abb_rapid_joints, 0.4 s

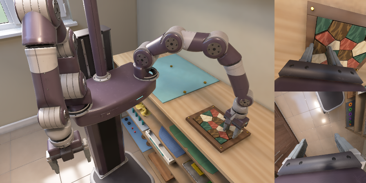R joints 31 -7 33 131 1 23 -17, 248 -301 1067, 0 0 -100, 26 96 0, 94. L joints 28 53 23 73 -1 30 53, 466 402 899, 0 0 -100, -99 17 0, 46. Torso joints 819. Base. Camera 680 -346 1645, -63 48 -60, 62 78 -2
T_ROB_R: MoveAbsJ [31.4,-7.1,33.3,131.0,0.7,23.0,-16.8], vmax, fine, tool0;
T_ROB_R: g_MoveTo 94.0;
T_ROB_L: MoveAbsJ [27.6,53.5,23.3,72.8,-0.7,30.4,53.4], vmax, fine, tool0;
T_ROB_L: g_MoveTo 45.7;
Set_torso [818.5];
Set_base [0.0,0.0,0.0];

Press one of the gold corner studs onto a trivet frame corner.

T_ROB_L: MoveAbsJ [27.6,53.2,23.3,73.0,-0.7,30.6,53.4], vmax, fine, tool0;
T_ROB_L: g_MoveTo 59.1;
Set_base [0.1,0.0,0.0];
